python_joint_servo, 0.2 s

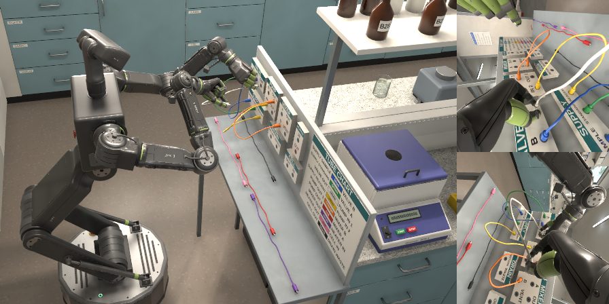R joints 75 11 -50 118 29 -107 -13, 494 -15 274, 71 -38 -60, 46 89 -2, 1, tips 15 36 124, 16 60 125, 6 45 62, -10 42 56, -22 41 51. L joints 66 13 -19 82 53 -83 -75, 657 106 257, 76 0 -65, 0 100 0, 2, tips 16 -35 124, 16 -59 125, 7 -45 63, -10 -43 56, -22 -41 51. Torso joints 370. Base. Camera -1 -1487 1373, 26 71 -66, 96 -28 7
right.servo_j([1.314, 0.189, -0.876, 2.064, 0.500, -1.861, -0.220])
right.gripper.move(0.001)
right.move_thumb(0.015, 0.036, 0.124)
right.move_index(0.016, 0.060, 0.125)
right.move_middle(0.006, 0.045, 0.062)
right.move_ring(-0.010, 0.042, 0.056)
right.move_little(-0.022, 0.041, 0.051)
left.servo_j([1.157, 0.231, -0.327, 1.429, 0.923, -1.456, -1.308])
left.gripper.move(0.002)
left.move_thumb(0.016, -0.035, 0.124)
left.move_index(0.016, -0.059, 0.125)
left.move_middle(0.007, -0.045, 0.063)
left.move_ring(-0.010, -0.043, 0.056)
left.move_little(-0.022, -0.041, 0.051)
torso.move(0.370)
base.move(0.000, 0.000, 0.000)

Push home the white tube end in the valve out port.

right.gripper.move(0.000)
right.move_thumb(0.017, 0.049, 0.120)
right.move_index(0.018, 0.048, 0.122)
right.move_ring(-0.010, 0.041, 0.057)
right.move_little(-0.021, 0.041, 0.051)
left.servo_j([1.160, 0.231, -0.326, 1.420, 0.923, -1.452, -1.314])
left.gripper.move(0.000)
left.move_thumb(0.017, -0.047, 0.120)
left.move_index(0.018, -0.047, 0.121)
left.move_ring(-0.010, -0.042, 0.056)
left.move_little(-0.021, -0.041, 0.051)
